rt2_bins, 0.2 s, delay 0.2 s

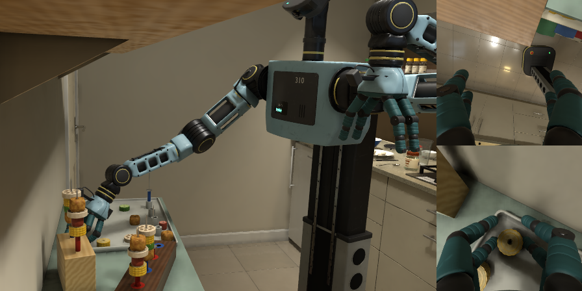R 674 -261 35, 62 17 -77, 26 -97 0, 32, tips 19 -23 131, 19 25 131, -19 26 131, -19 -24 131. L 272 434 427, 0 0 -100, 0 -100 0, 112, tips 19 66 131, 19 -66 131, -19 -66 131, -19 66 131. Base. Camera 937 972 548, -50 -85 -18, -86 50 4

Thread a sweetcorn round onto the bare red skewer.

0 124 133 147 128 128 132 189 128 117 132 128 145 134 128 144 134 128 110 136 128 128 128 128 128 128 0 128 128 128 128 128 128 128 128 128 128 128 128 128 128 128
